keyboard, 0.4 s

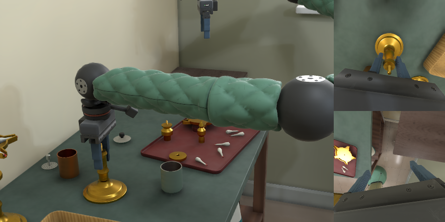R 129 378 1718, 0 100 0, -3 0 100, 110. L -182 545 1036, 0 100 0, -26 0 -96, 36. Camera 1457, -1 37 93, 100 4 0

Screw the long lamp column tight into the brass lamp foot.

L> s1 q47 z8
